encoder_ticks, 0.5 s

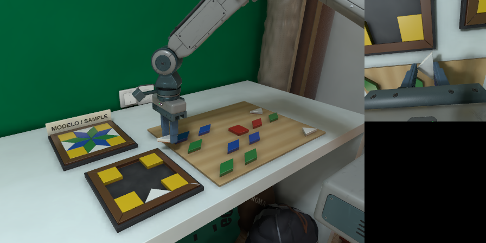R joints -15 54 19 85 -22 46 -48, 588 264 59, 0 -1 -100, 100 -1 0, 34. Torso joints 480. Base. Camera 13 617 418, 75 -52 -42, -57 -82 0
1882,2657,2262,3010,1801,2570,1502,34,480,0,0,2048

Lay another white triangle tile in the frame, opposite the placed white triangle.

1753,2730,2262,2855,1811,2647,1582,31,480,0,0,2048
